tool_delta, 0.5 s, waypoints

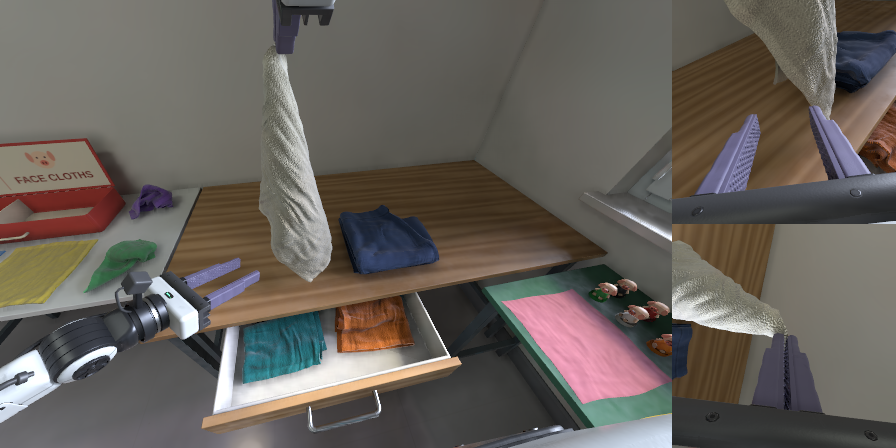R -73 18 407, -27 58 77, -20 -82 54, 2. L -212 425 312, 51 38 77, 83 0 -55, 56. Base. Head -12 42. Camera 1370, 0 67 74, 100 0 0

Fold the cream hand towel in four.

R500500500500500500498 L500500500500500500501 E501500
